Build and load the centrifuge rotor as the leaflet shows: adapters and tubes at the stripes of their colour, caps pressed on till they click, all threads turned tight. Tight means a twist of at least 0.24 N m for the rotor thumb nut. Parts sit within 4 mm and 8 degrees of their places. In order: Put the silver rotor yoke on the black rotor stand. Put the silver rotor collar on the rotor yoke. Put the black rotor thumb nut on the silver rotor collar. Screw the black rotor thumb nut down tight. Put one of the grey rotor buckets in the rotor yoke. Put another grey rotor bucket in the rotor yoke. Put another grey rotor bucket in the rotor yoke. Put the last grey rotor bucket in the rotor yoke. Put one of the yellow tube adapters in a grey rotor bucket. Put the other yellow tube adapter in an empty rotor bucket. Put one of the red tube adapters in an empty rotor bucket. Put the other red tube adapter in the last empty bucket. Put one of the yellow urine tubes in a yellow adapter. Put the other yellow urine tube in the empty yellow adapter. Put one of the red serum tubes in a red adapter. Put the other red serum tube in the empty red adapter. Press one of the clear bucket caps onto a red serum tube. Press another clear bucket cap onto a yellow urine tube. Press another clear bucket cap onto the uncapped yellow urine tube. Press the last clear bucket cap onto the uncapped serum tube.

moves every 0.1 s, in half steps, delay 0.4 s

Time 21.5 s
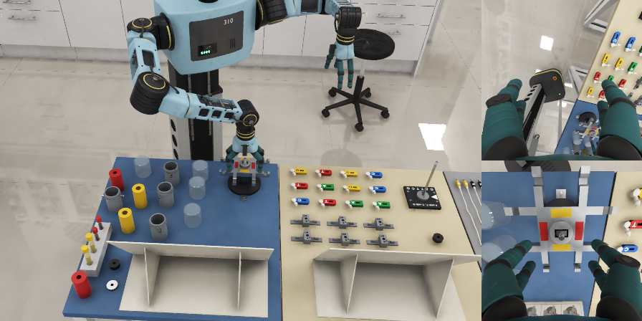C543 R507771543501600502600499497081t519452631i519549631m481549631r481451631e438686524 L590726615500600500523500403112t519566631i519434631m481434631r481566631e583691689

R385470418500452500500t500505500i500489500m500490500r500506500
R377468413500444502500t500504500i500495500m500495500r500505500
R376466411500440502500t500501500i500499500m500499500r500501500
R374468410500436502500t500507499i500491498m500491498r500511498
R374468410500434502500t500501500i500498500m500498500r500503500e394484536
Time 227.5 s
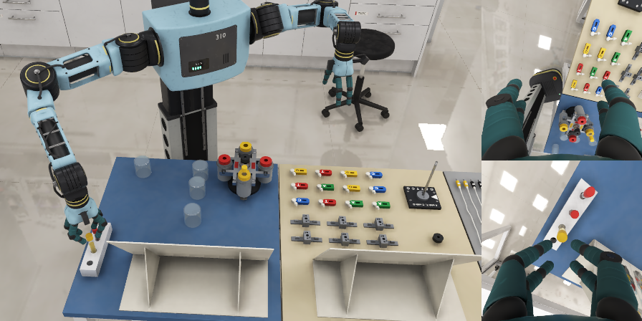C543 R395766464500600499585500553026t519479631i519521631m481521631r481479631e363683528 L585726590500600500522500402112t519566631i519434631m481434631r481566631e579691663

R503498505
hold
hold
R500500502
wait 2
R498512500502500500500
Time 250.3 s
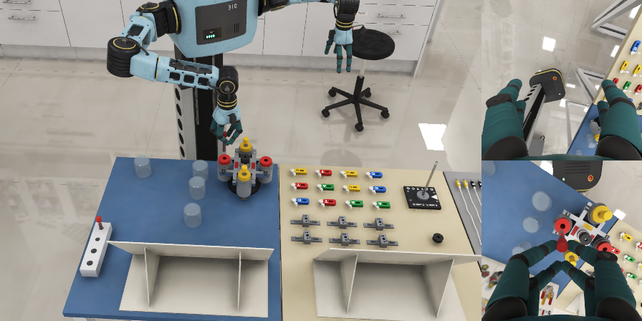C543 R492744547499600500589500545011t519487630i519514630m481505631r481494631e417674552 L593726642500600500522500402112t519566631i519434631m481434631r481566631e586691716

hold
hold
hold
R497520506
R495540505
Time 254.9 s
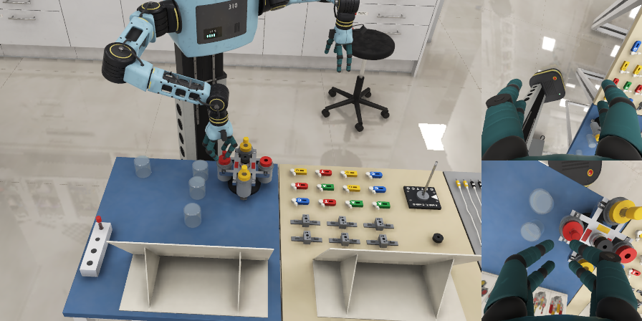C543 R482757541502600501595498532022t519481631i519519631m481519631r481481631e406680555 L593726642500600500522500402112t519566631i519434631m481434631r481566631e586691716

R361500426500576502500e431504543
R359500426500580502500e444502539
R359500426500580502500
R361500426500582502500
R361500426500580502500
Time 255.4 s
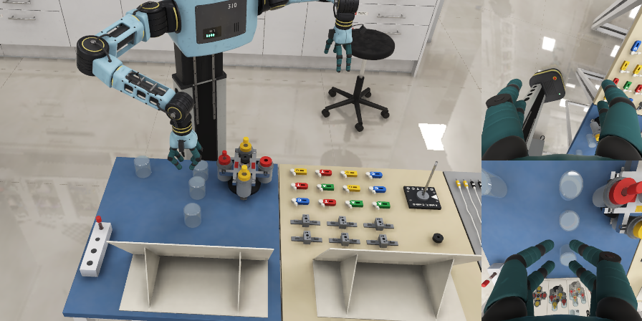C543 R455756526503600500599497486022t519481631i519519631m481519631r481481631e388680564 L593726642500600500522500402112t519566631i519434631m481434631r481566631e586691716

R361498426500580502500
R361498426499578504500
R361500426499576504500
R363510427499570504500
R366522429500566502500
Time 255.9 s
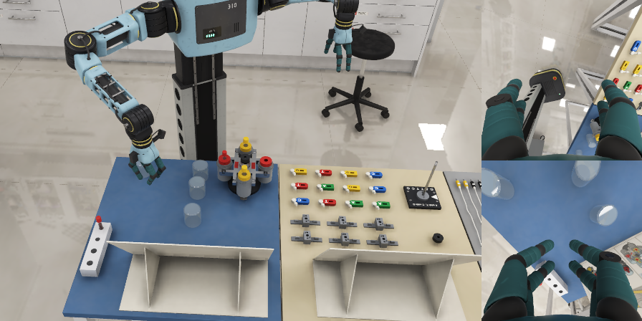C543 R427756511502600500576498435022t519481631i519519631m481519631r481481631e380680570 L593726642500600500522500402112t519566631i519434631m481434631r481566631e586691716

R383546436500558502500e547520464
R406566448500550502500e563528456
R437574464497538504500e560536460
R465570479497528504500
R485550491
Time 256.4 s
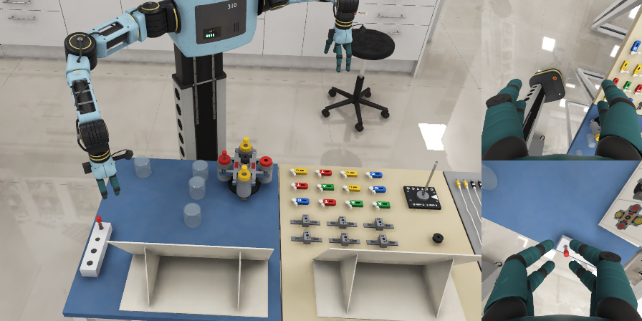C543 R399758496501600501535500406022t519481631i519519631m481519631r481481631e384683567 L593726642500600500522500402112t519566631i519434631m481434631r481566631e586691716

R496528499498508502500
hold
hold
hold
hold
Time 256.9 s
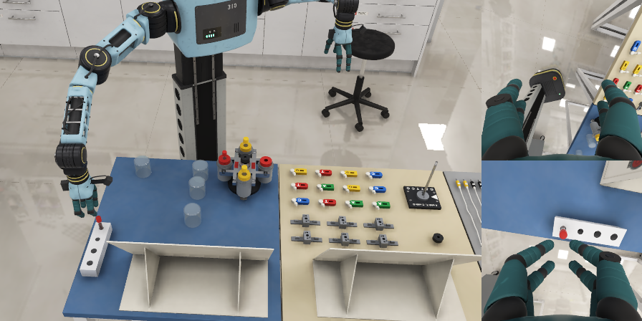C543 R388771490500600501512501401022t519481631i519519631m481519631r481481631e393689561 L593726642500600500522500402112t519566631i519434631m481434631r481566631e586691716

hold
hold
R504496503
hold
hold
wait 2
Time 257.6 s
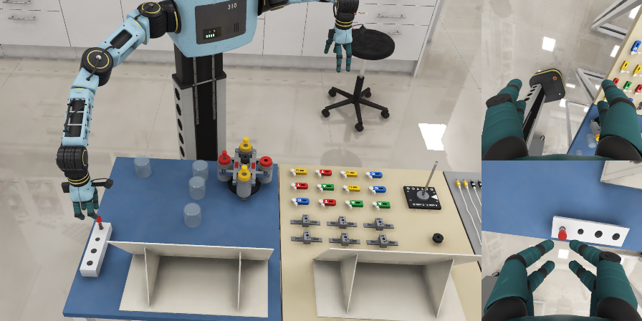C543 R388772490500600500512500401022t519481631i519519631m481519631r481481631e393689561 L593726642500600500522500402112t519566631i519434631m481434631r481566631e586691716

R500512500
R502526500
R502538500
R502542500
R500540502
R500534502
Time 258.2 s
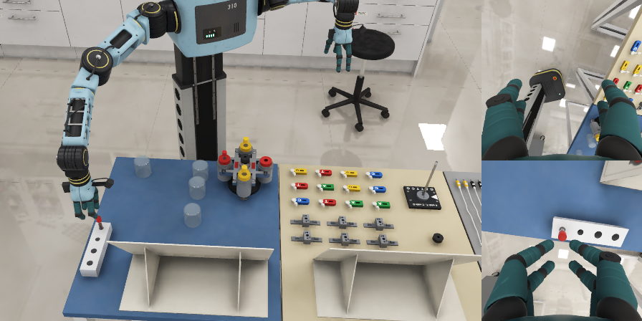C543 R389773490500600500512500401022t519481631i519519631m481519631r481481631e394690561 L593726642500600500522500402112t519566631i519434631m481434631r481566631e586691716

hold
hold
R499502504
hold
hold
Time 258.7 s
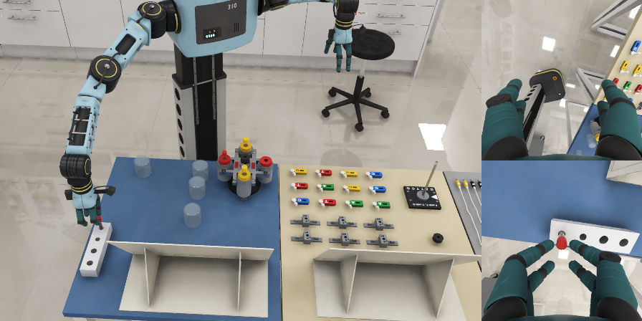C543 R389781490500600500512500401022t519481631i519519631m481519631r481481631e400696559 L593726642500600500522500402112t519566631i519434631m481434631r481566631e586691716

hold
R500498502t500506500i500496500m500495500r500506500
hold
Rt500506500i500496500m500495500
Rt500506500i500495500m500495500r500506500
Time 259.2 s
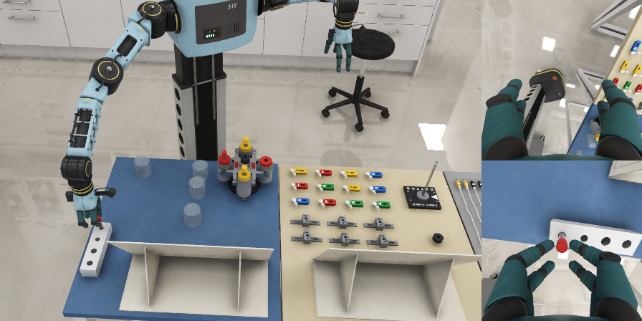C543 R389782490500600500512500401022t519481631i519519631m481519631r481481631e399696559 L593726642500600500522500402112t519566631i519434631m481434631r481566631e586691716

Rt500501500i500501500m500495500r500506500
Rt500500499m500495500
Rm500495500r500506500
Ri500499500m500495500r500505500
Rm500495500
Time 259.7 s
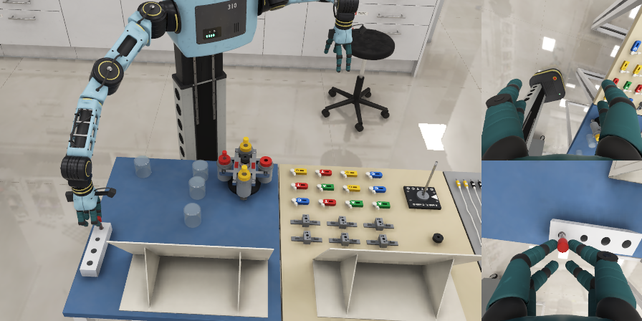C543 R389782490500600500512500401013t519488632i519516632m481512631r481489631e400696559 L593726642500600500522500402112t519566631i519434631m481434631r481566631e586691716

Rt500504499i500494498m500496498r500504498
Rt500507497i500489496m500492495r500509495
Rt500509496i500486494m500488493r500512493
R500496502i500487495m500489494
R500492502t500508497r500511494
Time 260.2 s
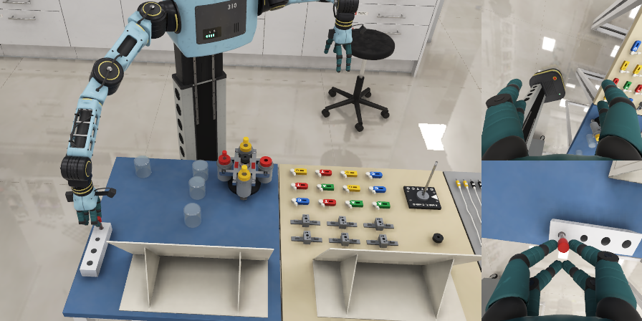C543 R389782490500600500512500401014t519487631i519517631m481507632r481494632e400696559 L593726642500600500522500402112t519566631i519434631m481434631r481566631e586691716

R500478502
R500462502
R509440508500496500500
R525416517500490500500
R555410534500482500500
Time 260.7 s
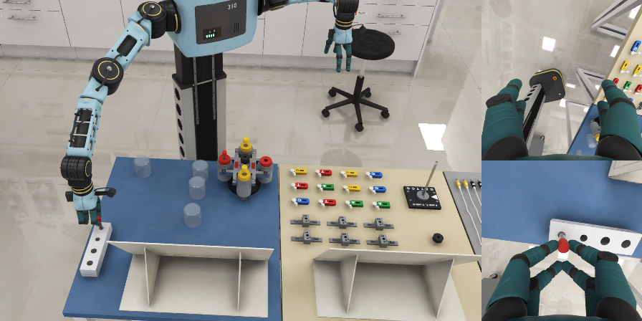C543 R389780490500600500512500401011t519489630i519516631m481506630r481495630e399696559 L593726642500600500522500402112t519566631i519434631m481434631r481566631e586691716

R588418554500474500500
R615436572500466498500e442458538
R632454581500460498500e458472531
R640464582500456498500e476480518
R641470584502454498500
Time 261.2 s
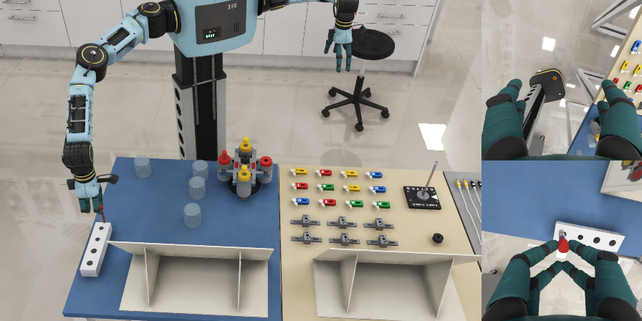C543 R398765495499600500522500402011t519489630i519516631m481506630r481495630e387685565 L593726642500600500522500402112t519566631i519434631m481434631r481566631e586691716

R643472585502450498500
R641472584502448498500
R644472583502446498500
R644474581502444498500e541488467 Le500502500
R647474575502444498500e556484457
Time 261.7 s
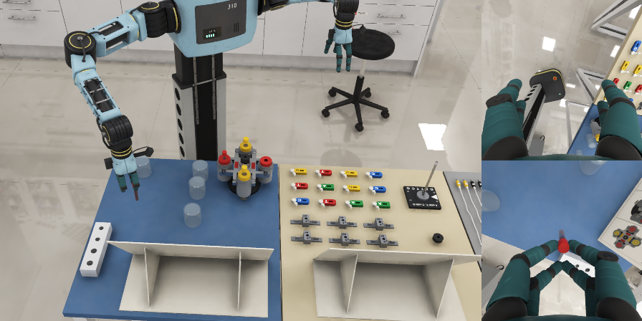C543 R423759509500600499547499412011t519489630i519516631m481506630r481495630e381681569 L593726642500600500522500402112t519566631i519434631m481434631r481566631e586691716

R648474571502444498500
R651474566502444498500
R654474560502444500500
R655472554500444500500e613488449
R656472548500444498500e624482455
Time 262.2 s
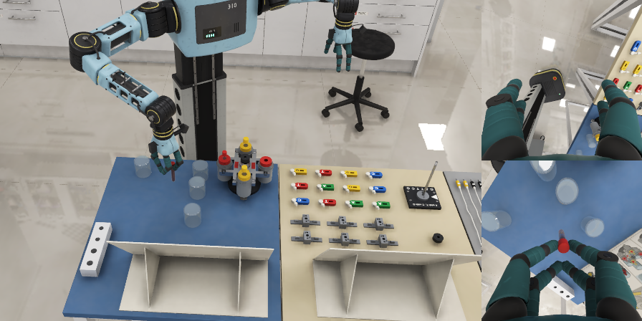C543 R452754524500600499577500436011t519489630i519516631m481506630r481495630e389678563 L593726642500600500522500402112t519566631i519434631m481434631r481566631e586691716

R656472546500446498500
R655474544500448498500
R657474544500452498500
R657476544500454498500
R653480544500458498500e643504507
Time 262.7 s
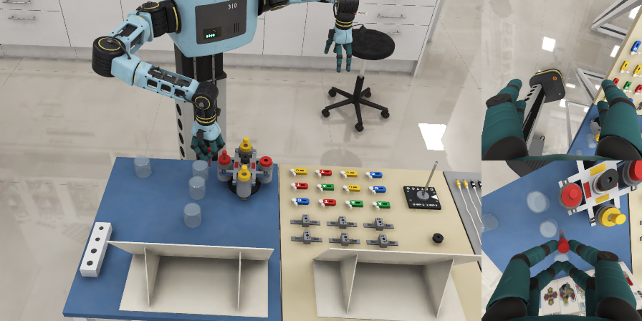C543 R486748535499600500596501473011t519489630i519516631m481506630r481495630e411675553 L593726642500600500522500402112t519566631i519434631m481434631r481566631e586691716

R645492540500462498500e641506519
R622508534500470498500e619512526
R589528526498476498500 Le502494498
R554534516499484496500
R525526509
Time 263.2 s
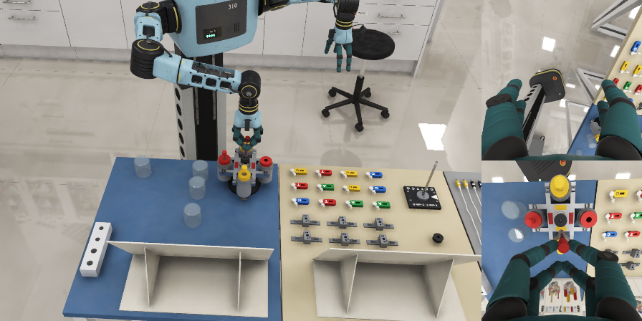C543 R517744543499600501600501503011t519489630i519516631m481506630r481495630e440675552 L593726642500600500522500402112t519566631i519434631m481434631r481566631e586691716

hold
hold
hold
hold
hold
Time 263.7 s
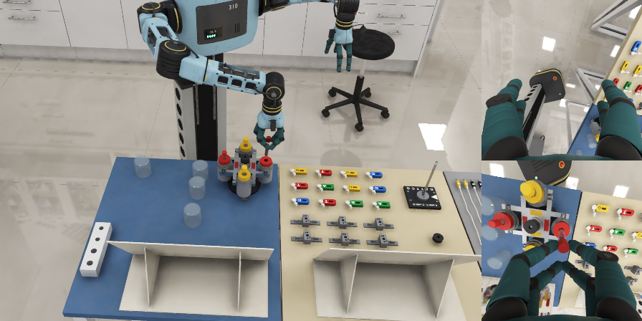C543 R527749546500600500599500512011t519489630i519516631m481506630r481495630e452678556 L593726642500600500522500402112t519566631i519434631m481434631r481566631e586691716

hold
R494498499
R492498499
hold
hold
hold
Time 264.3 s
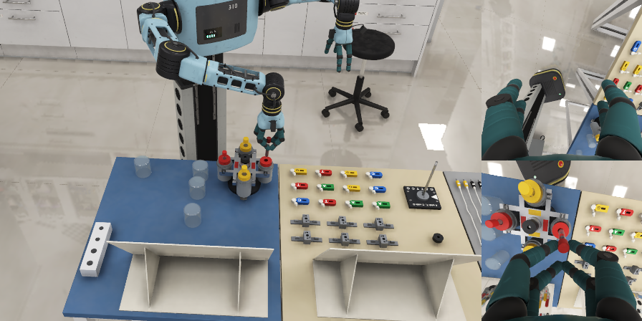C543 R527749546500600500599500512011t519489630i519516631m481506630r481495630e452678556 L593726642500600500522500402112t519566631i519434631m481434631r481566631e586691716

R496516499500500498500
R492532497501500496500
R492548497
R494556499501500496500
R496558501
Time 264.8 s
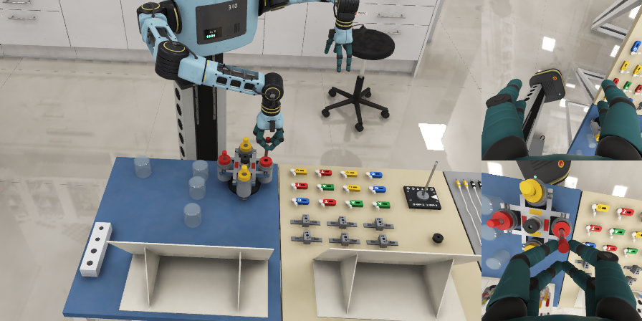C543 R526750546501600500599499512011t519489630i519516631m481506630r481495630e451679555 L593726642500600500522500402112t519566631i519434631m481434631r481566631e586691716

R498558502
R498550502
R498540502
R496524501
hold
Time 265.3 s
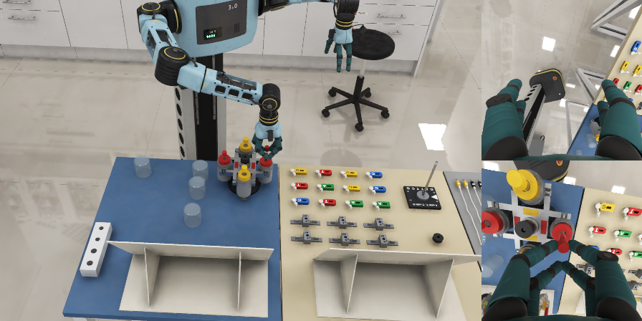C543 R526760545502600501599498512011t519489630i519516631m481506630r481495630e451684556 L593726642500600500522500402112t519566631i519434631m481434631r481566631e586691716

hold
hold
hold
Rt500504499i500493498m500494498r500506498
Rt500499500i500499500m500499500r500499500
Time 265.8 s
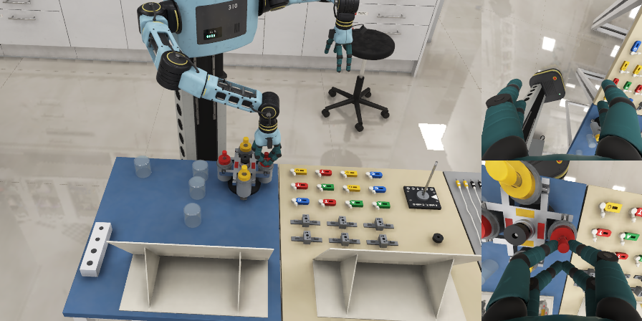C543 R526766545503600501599497512011t519489630i519516631m481506630r481495630e452687556 L593726642500600500522500402112t519566631i519434631m481434631r481566631e586691716

Rt500498500i500502500m500502500r500498500
Rt500496500i500504500m500504500r500496500
Rt500494500i500507500m500510500r500489500
Rt500494500m500510500r500489500
Rt500497500i500501500
Ri500497500
Rm500502500r500498500
Ri500498500
